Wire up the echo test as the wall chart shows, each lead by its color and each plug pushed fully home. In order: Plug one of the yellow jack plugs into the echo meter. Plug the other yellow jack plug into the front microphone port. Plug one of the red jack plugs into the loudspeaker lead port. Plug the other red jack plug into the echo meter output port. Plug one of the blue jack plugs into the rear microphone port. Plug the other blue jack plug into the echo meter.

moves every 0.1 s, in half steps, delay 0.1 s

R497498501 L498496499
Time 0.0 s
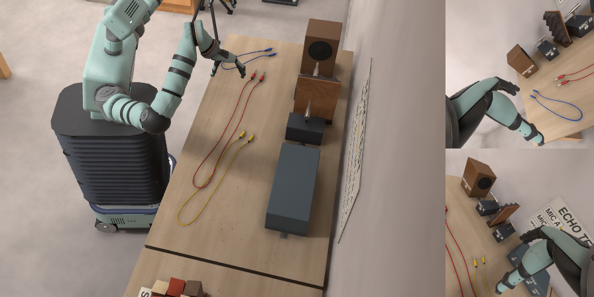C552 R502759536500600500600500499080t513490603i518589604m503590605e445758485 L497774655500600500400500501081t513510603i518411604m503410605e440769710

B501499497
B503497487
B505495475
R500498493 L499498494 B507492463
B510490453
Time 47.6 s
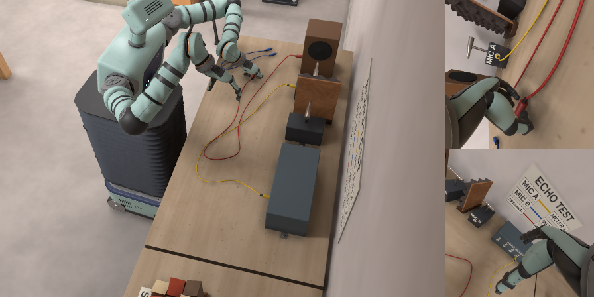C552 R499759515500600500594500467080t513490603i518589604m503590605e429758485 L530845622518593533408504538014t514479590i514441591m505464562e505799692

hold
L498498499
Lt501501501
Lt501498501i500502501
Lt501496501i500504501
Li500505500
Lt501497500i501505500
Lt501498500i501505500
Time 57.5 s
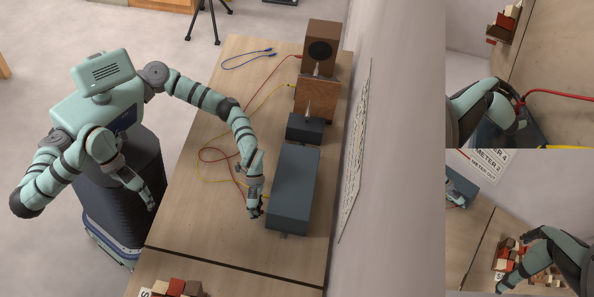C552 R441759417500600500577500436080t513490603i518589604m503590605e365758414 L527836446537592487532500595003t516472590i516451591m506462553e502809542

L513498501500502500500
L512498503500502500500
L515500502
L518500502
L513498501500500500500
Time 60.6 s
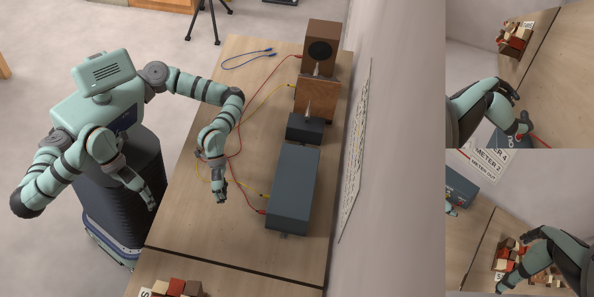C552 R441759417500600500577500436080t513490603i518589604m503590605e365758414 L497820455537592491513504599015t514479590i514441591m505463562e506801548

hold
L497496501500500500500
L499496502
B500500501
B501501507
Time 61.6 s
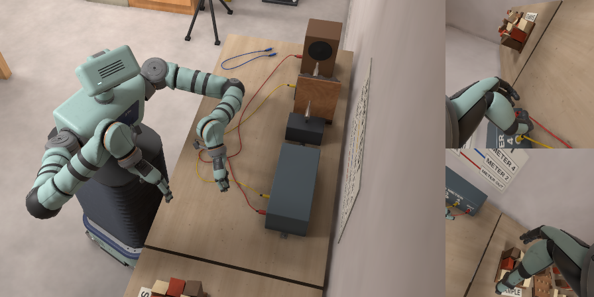C552 R452759423500600500582500442080t513490603i518589604m503590605e380758414 L500819465538593496503504600015t514479590i514441591m505463562e506800561

B504508570
B504508571
B504507570
B504507566
B504507559
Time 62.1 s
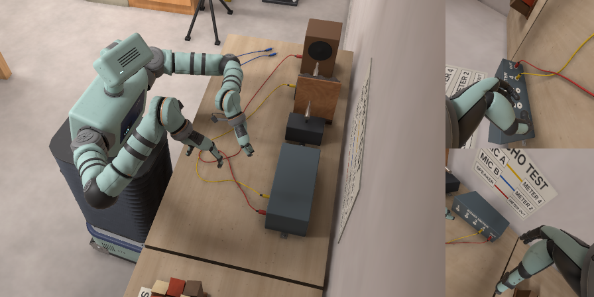C552 R488759451500600500595500468080t513490603i518589604m503590605e417757421 L522820506537593506475504597015t514479590i514441591m505463562e501800596

B503505549
B502504537
B502503523
B501501510
hold
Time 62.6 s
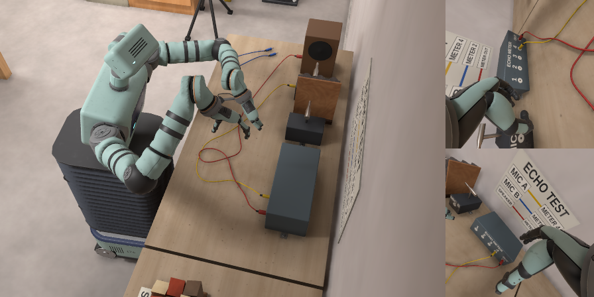C552 R504759473500600500599500484080t513490603i518589604m503590605e440757431 L529820532536593512459504591015t514479590i514441591m505463562e493800618

hold
hold
hold
hold
L504498538t500499500i500501500
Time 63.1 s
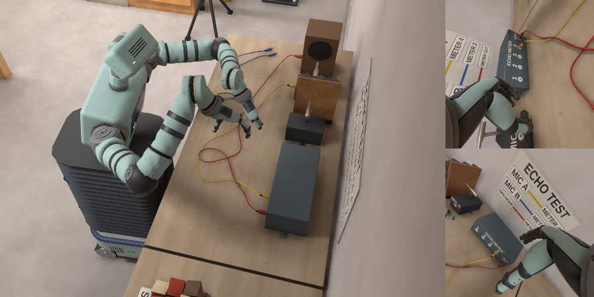C552 R504759473500600500599500484080t513490603i518589604m503590605e441758431 L529820532536593512459504591015t514479590i514441591m505463562e493800618

L511500576502500501500t500495499i500505499m500500498
L516502595t500498500i500501500m499500500
L516504602502500501500t501494498i501505498m500500498
L517504605t500502501i500499501m500500501
L518502606502500501500
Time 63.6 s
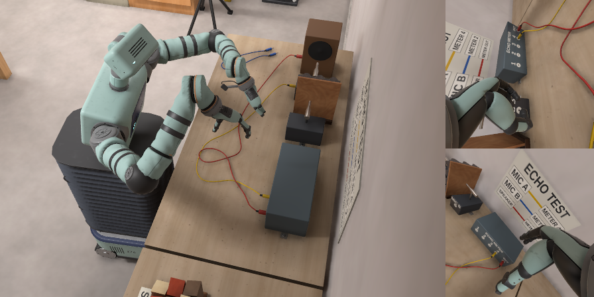C552 R504759473500600500599500484080t513490603i518589604m503590605e441758431 L533821552535593513459503591010t514476590i515444590m505463561e487800634

L518502606503500502500
L518502603
L518502603
L518504606503500502500
L518504606
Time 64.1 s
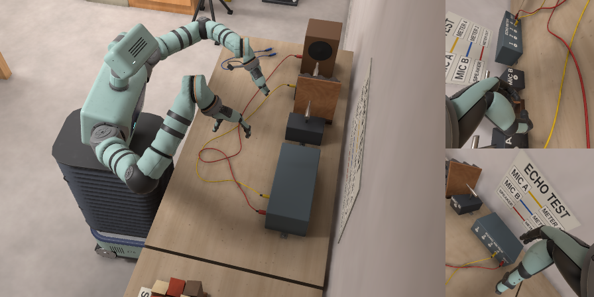C552 R504759473500600500599500484080t513490603i518589604m503590605e441758431 L539822581535593514459501591012t514478591i515443592m505463562e474799654

L518502603
L518502603503498499500
L518504603504498500500
L518502603
L518502603503500502500
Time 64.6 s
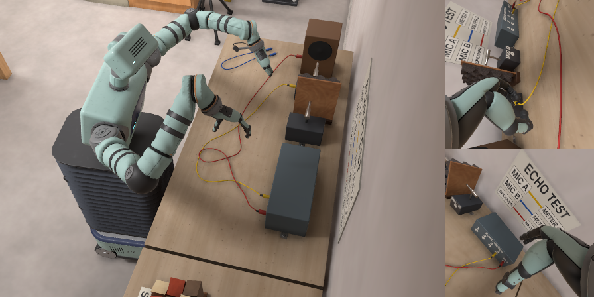C552 R504759473500600500599500484080t513490603i518589604m503590605e441758431 L544824610534593516459499591013t514478591i515443592m505463562e462796664

L518502603
L518502603
L516504602503500499500
L516508602504500500500
L516520595
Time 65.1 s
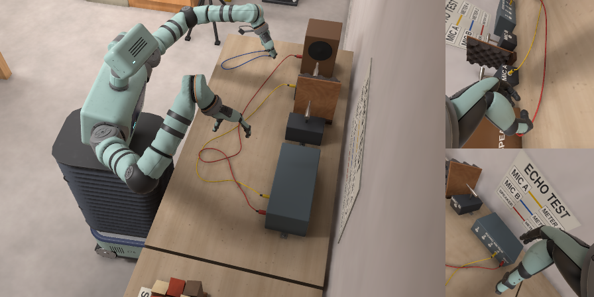C552 R504759473500600500599500484080t513490603i518589604m503590605e441758431 L550825639533593517460498591013t514478591i515443592m505463562e458796667

L514532580504498500500
L507542549
L501542522
L499526506
hold
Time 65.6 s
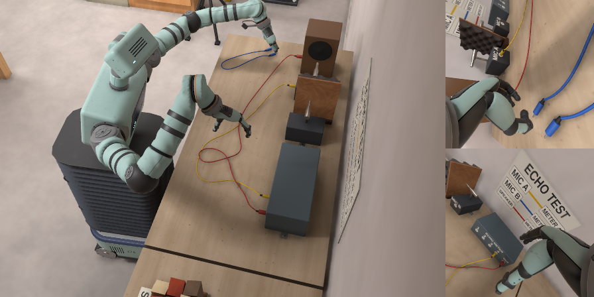C552 R505759473500600500599500484080t513490603i518589604m503590605e441758431 L554834657532593519459496591013t514478591i515443592m505463562e461801665

L498498496502500501500
hold
hold
hold
hold
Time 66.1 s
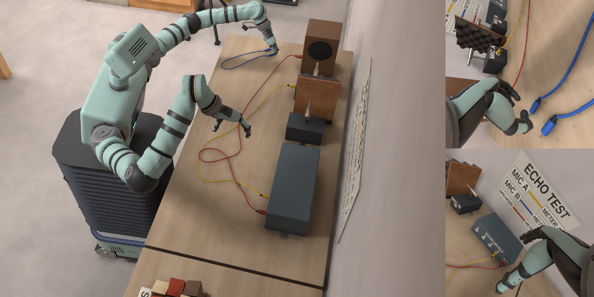C552 R504759473500600500599500484080t513490603i518589604m503590605e441758431 L554837658532593520459495591013t514478591i515443592m505463562e461802665

L497494498
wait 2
L498496496
hold
L497496498
L497504498
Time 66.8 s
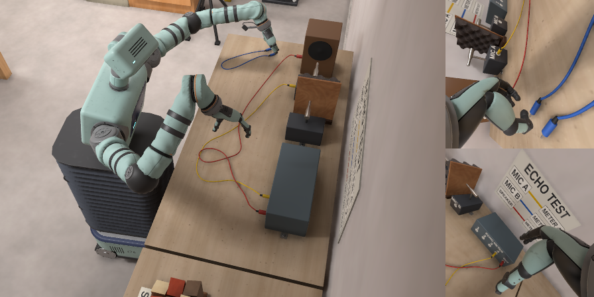C552 R504759473500600500599500484080t513490603i518589604m503590605e441758431 L554837658532593520459495591013t514478591i515443592m505463562e461802665

L495518497501498498500
L495526497
L497524498500498500500
L497520498
L498514499
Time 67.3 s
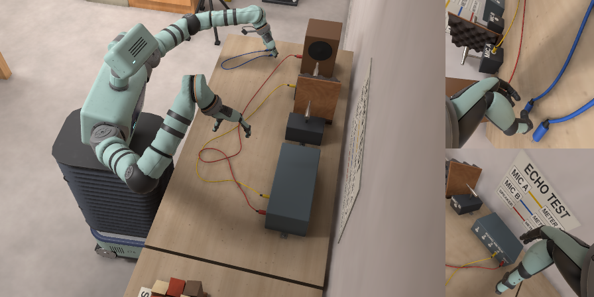C552 R504759473500600500599500484080t513490603i518589604m503590605e441758431 L554842657532593520458495591013t514478591i515443592m505463562e460804665

L498508499
hold
hold
hold
Lt500495500i500505500
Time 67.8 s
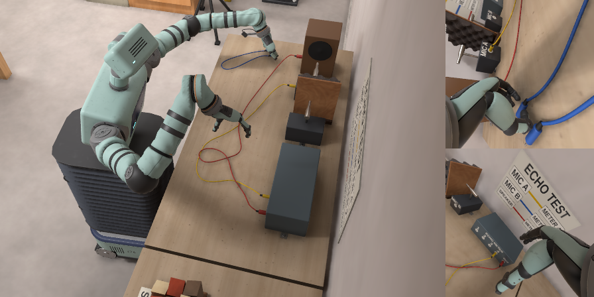C552 R504759473500600500599500484080t513490603i518589604m503590605e441758431 L554845657532593520458495591013t514478591i515443591m505463562e460806665

hold
Li500505500
Li501505500
Li501505500
Lt500498500i500505500
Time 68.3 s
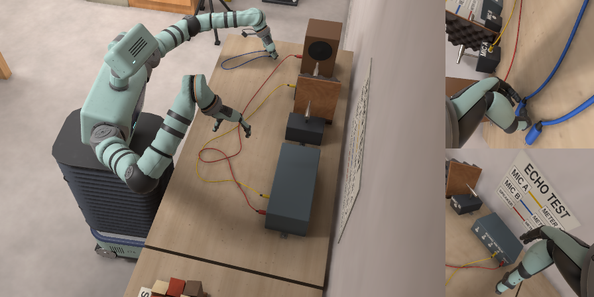C552 R504759473500600500599500484080t513490603i518589604m503590605e441758431 L554845657532593520458495590005t514474591i515449592m505463562e460806665

Lt500498500i500505500
Lt500500499i500501499
Lt501497497i501503497m500500498
Lt501494496i501505496m500500497
L497484498500502500500
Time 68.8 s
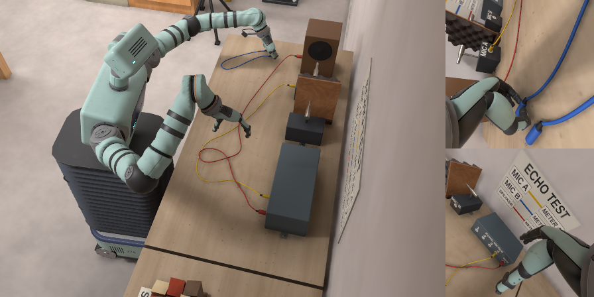C552 R504759473500600500599500484080t513490603i518589604m503590605e441758431 L554845657532593520458495590003t514474590i515452591m505463562e460806665

L497460498500504500500t501493498i501506498m500500497
L496434491500508500500
L494416480500512500500t501496499i501505498m500500497
L491422454498516499500t500498499i500503498
L487448423498518499500m500500497
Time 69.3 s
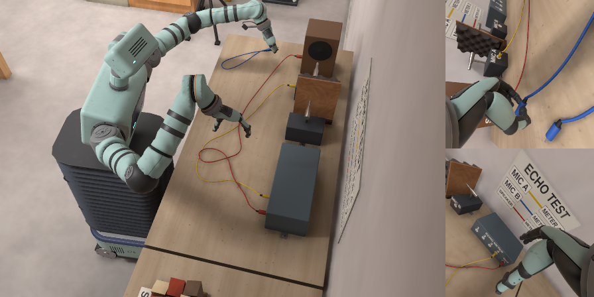C552 R504759473500600500599500484080t513490603i518589604m503590605e441758431 L553833655533593518463494593002t515472590i516453592m505463558e461801665

L484472405498516499500t500497499i501504498
L482488397498516499500t500496498
L483496395497516501500t500495498i501505498m500499498
L483498395497516501500i501505497
L483498392497516501500t501494498i501506497
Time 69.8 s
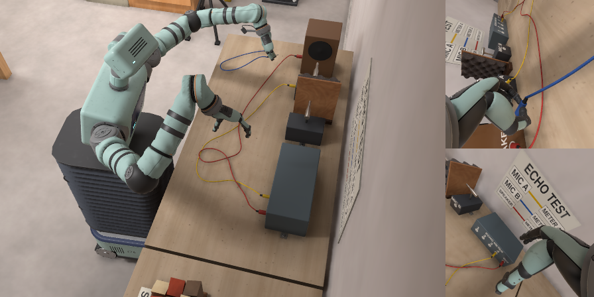C552 R504759473500600500599500484080t513490603i518589604m503590605e441758431 L550826633536592513477495597002t515473590i516453591m505463555e463799664

L483498392497514501500t501493497
L483498395497514501500t501492497i501507496
L483496395497516501500
L483496395498516499500
L483498395498516499500t500494498i501506497
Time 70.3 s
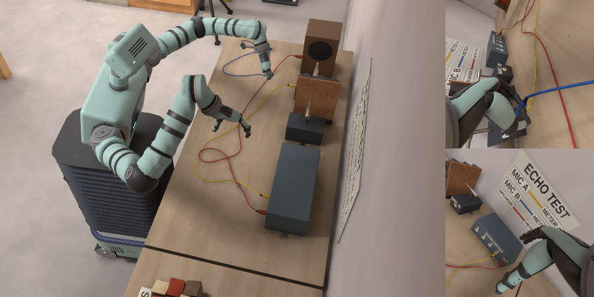C552 R504759473500600500599500484080t513490603i518589604m503590605e441758431 L545826601536593506492497600003t515473590i515453592m505462553e470803657

L483498395497516501500
L483496395497514501500t500495498i501505497
L482496397498514499500i501506497
L482496397497516498500t501494498
L488502398496516500500t501493497i501507496
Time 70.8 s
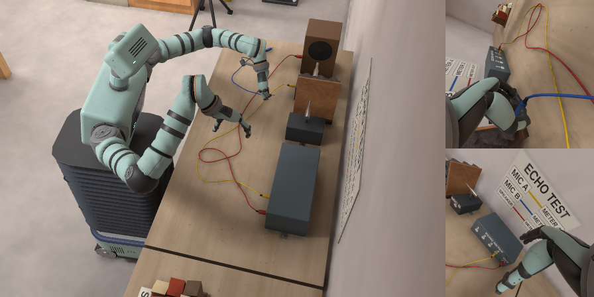C552 R504759473500600500599500484080t513490603i518589604m503590605e441758431 L541826571537593500506498600003t514473590i515453592m505462553e481806644

L499510400497516501500
L517520416498516499500i502508496
L537532441498514499500
L543534466498512499500
L536528485498508499500
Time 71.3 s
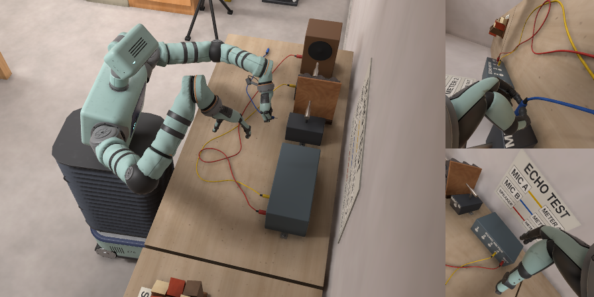C552 R504759473500600500599500484080t513490603i518589604m503590605e441758431 L544831546536593493522499598002t514473590i517453592m505462553e490809624

L521516497
L508506503499500497500
hold
hold
hold
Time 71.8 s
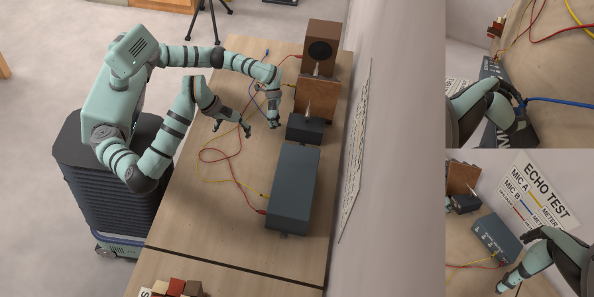C552 R504759473500600500599500484080t513490603i518589604m503590605e440757431 L550836544536593491525500597002t514473590i517454592m505462553e491811618

hold
hold
L500496504
hold
hold
hold
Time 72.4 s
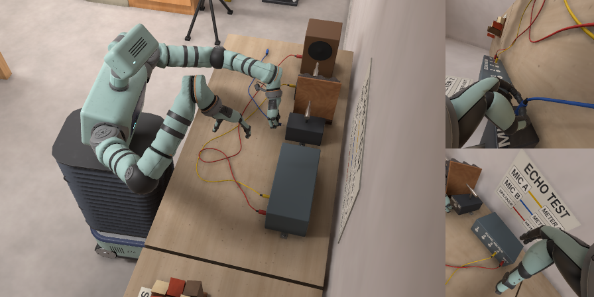C552 R504759473500600500599500484080t513490603i518589604m503590605e441758431 L550836545536593491525500597002t514473590i517454592m505462553e491811619

L500496500500496500500
L503496499501492503500
L503494499501490503500
L506494499502490501500t503493497i500507495
L506496499500492500500
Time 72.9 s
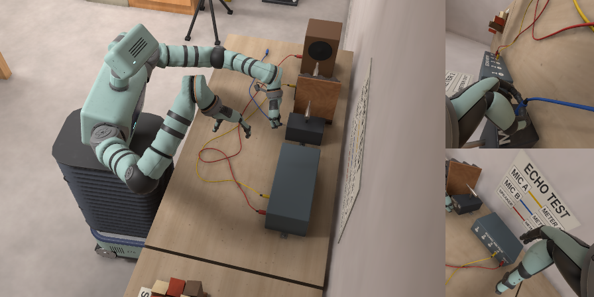C552 R504759473500600500599500484080t513490603i518589604m503590605e441758431 L551835544535593493519500598002t514473590i517454592m505462553e491811618

L506496499499494502500
L507496500
L507496500
hold
hold
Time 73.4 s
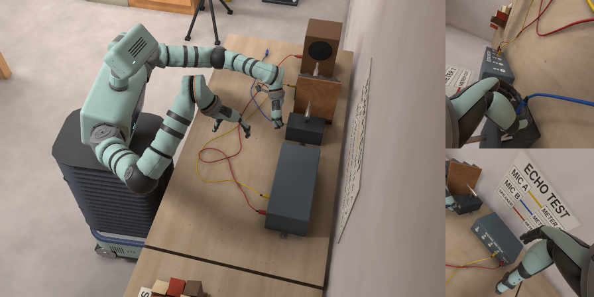C552 R504759473500600500599500484080t513490603i518589604m503590605e441758431 L553835544535594494516500599002t517473590i517454591m505462553e492810616

Lt499493497i500507496
L502498501
hold
L496498502500504500500
L491498504500506500500
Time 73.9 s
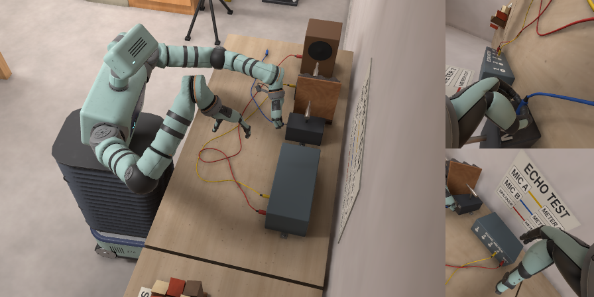C552 R504759473500600500599500484080t513490603i518589604m503590605e441758431 L553835544535594494516500599003t517473590i516453592m505462553e492810616

L490496501500510500500
L492496497500512500500
hold
L496496500500502500500
hold
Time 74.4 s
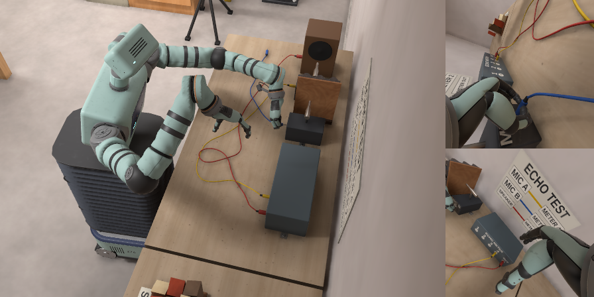C552 R504759473500600500599500484080t513490603i518589604m503590605e441757431 L552835543534594492524500597003t517473590i515453592m505462553e492810616

hold
L499496502500502500500t498493498
L501496503501504503500
L502496501
L504496500
L506498499500502500500
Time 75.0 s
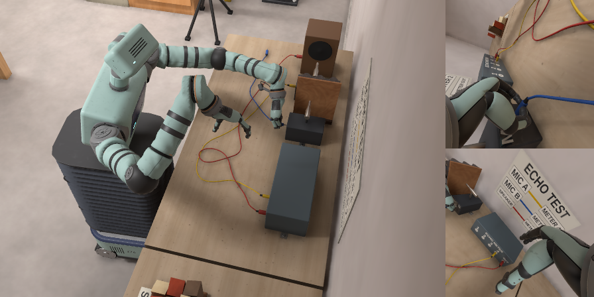C552 R504759473500600500599500484080t513490603i518589604m503590605e441758431 L552835543533594492526500597003t515473591i515453592m505462553e492809615

L506498499
L503496499500500500500
hold
hold
Lt499491496i502510494
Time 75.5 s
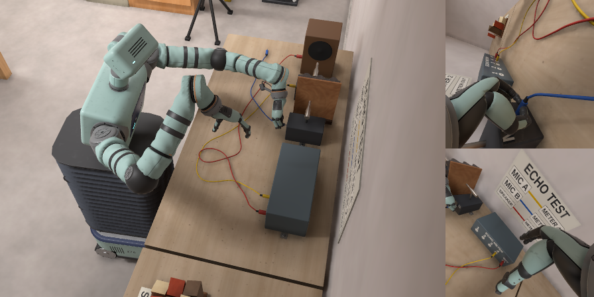C552 R504759473500600500599500484080t513490603i518589604m503590605e441758431 L553835543532594491526500597002t516473591i515453592m505462553e493809613

Lt500485492i503515490
Lt501481489i504518486
L501496498499502497500
L506496499500506496500t501479488i504519485
L507496500499506497500
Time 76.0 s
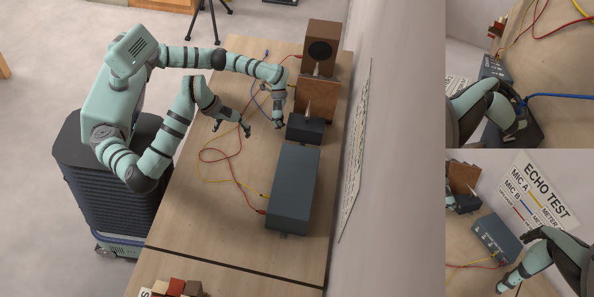C552 R504759473500600500599500484080t513490603i518589604m503590605e441758431 L554835543533594491527500596002t516473591i516454592m505462553e493809613

L506496501498506499500
L506496501498506499500
L507498500500506500500
L509498501501506498500
L509498501501504498500
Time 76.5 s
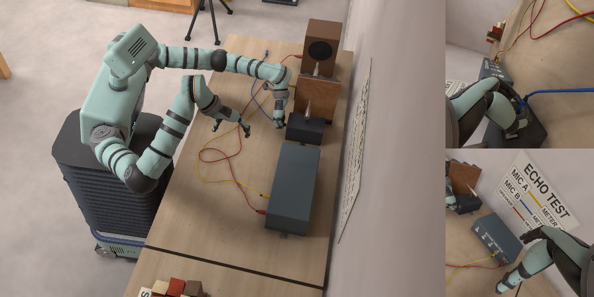C552 R504759473500600500599500484080t513490603i518589604m503590605e441758431 L555835543533594488533500594001t518472591i516454592m505462553e493808610

L512498500500502500500
L512498500
L510498499
L509498501
L512498500t499480487i504518486
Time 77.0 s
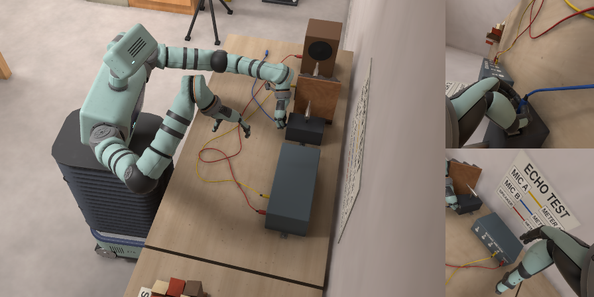C552 R504759473500600500599500484080t513490603i518589604m503590605e441758431 L556835542533593488535500594001t518472591i516453592m505462553e493807608

L513500501500500500500
L512500500
hold
hold
L506500501t498490495i502511494
L503500502t499500500i500501500
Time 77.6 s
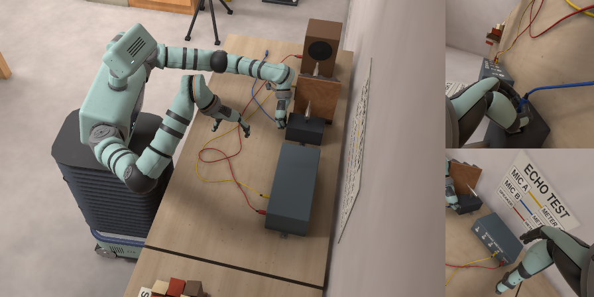C552 R504759473500600500599500484080t513490603i518589604m503590605e441758431 L557835542533593488536500593001t520471590i516453592m505462553e494807606

L501500503t500501500i500499500
L498500503t499502500i500498500
L495498504t500502500i500498500
L488494504t500503500i500498500
L474478507500492500500t498508501i499491499m500501503
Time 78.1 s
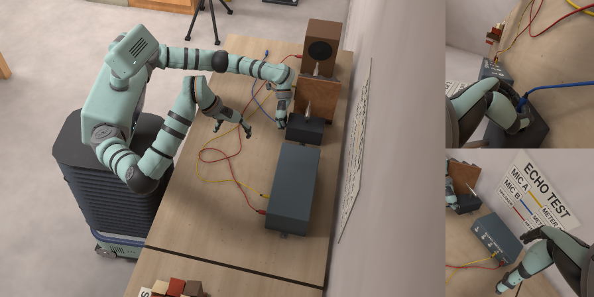C552 R505759473500600500599500484080t513490603i518589604m503590605e441758431 L557835543533594488535500594005t520474590i515450592m505462553e494807608

L459460512500484500500t496506501m500500505
L447450524498476499500t495502500i499494500m500500505
L443448538498470499500m500500505
L460462560500468500500m500501504
L481482580499466502500m500501503
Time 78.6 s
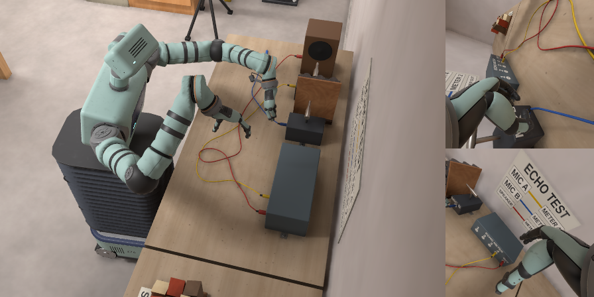C552 R504759473500600500599500484080t513490603i518589604m503590605e440757431 L546825550537593495515499599013t515478591i514442592m505463559e490807624

L492494592497464501500t499500500
L496498597500464500500m500500501
L499500596500464500500
L500500597500464500500
L500500597500464500500
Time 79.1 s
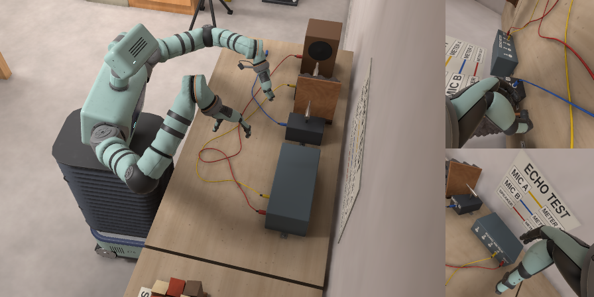C552 R504759473500600500599500484080t513490603i518589604m503590605e441758431 L545824576537593507480501598013t514478591i514442592m505463562e480804645

L500500597500464500500
L499500596500464500500
L501498595500464500500
L500500594500466500500
L499500596500464500500
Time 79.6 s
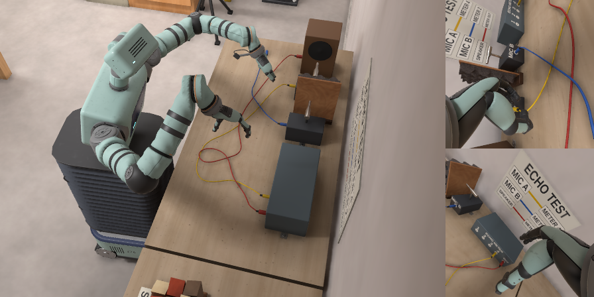C552 R504759473500600500599500484080t513490603i518589604m503590605e441758431 L545825603533593518448501586013t514478591i514442592m505463562e467799661

L500500597501464498500
L501498595501464498500
L500500594500464500500
L499500596500464500500
L500498597501464498500
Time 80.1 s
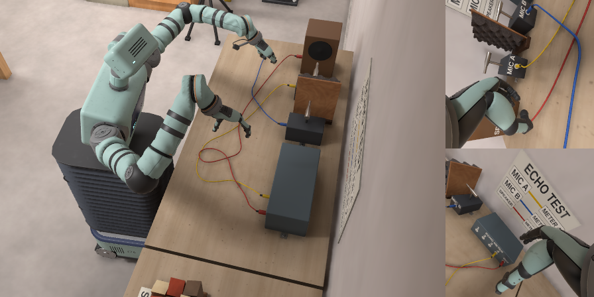C552 R504759473500600500599500484080t513490603i518589604m503590605e441758431 L546826630525593527422502563013t514478591i514442592m505463562e455792669

L501500595501464498500
L500504590501464498500
L500510583501464498500
L499522566500464500500
L499532547500466500500
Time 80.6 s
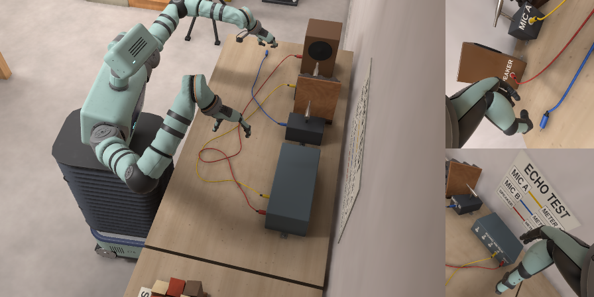C552 R504759473500600500599500484080t513490603i518589604m503590605e441758431 L547828654516593534407503536013t514478591i514442592m505463562e448787672

L499536528501474498500
L499534509501482498500
L497518501503490499500
hold
L497496498500500500500
